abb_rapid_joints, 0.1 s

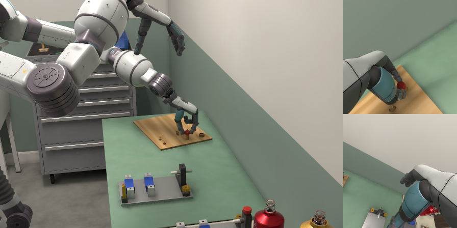R joints 88 37 -50 110 54 -105 54, 700 -123 522, 0 0 -100, 100 0 0, 119, tips 21 -14 152, 30 130 154, 6 130 155. L joints 76 41 -87 81 37 -54 66, 825 249 53, 0 1 -100, -99 -15 0, 9, tips 21 -37 153, 23 -77 155, 9 -54 86. Torso joints 545. Camera 699 -1644 892, 3 93 -37, 100 -3 -2
T_ROB_R: MoveAbsJ [88.4,36.9,-50.4,109.6,54.2,-104.5,54.0], vmax, fine, tool0;
T_ROB_R: g_MoveTo 119.0;
T_ROB_R: Set_thumb [21.3,-13.6,151.9];
T_ROB_R: Set_index [29.9,129.6,153.6];
T_ROB_R: Set_middle [5.7,130.3,154.5];
T_ROB_L: MoveAbsJ [76.3,41.3,-86.6,80.6,37.2,-53.8,66.2], vmax, fine, tool0;
T_ROB_L: g_MoveTo 8.6;
T_ROB_L: Set_thumb [21.2,-36.5,152.8];
T_ROB_L: Set_index [23.5,-77.0,154.7];
T_ROB_L: Set_middle [8.8,-54.0,86.3];
Set_torso [545.2];

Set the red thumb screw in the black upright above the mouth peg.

T_ROB_L: g_MoveTo 0.0;
T_ROB_L: Set_thumb [22.5,-46.9,149.9];
T_ROB_L: Set_index [24.7,-66.9,151.7];
T_ROB_L: Set_middle [8.8,-54.2,83.7];
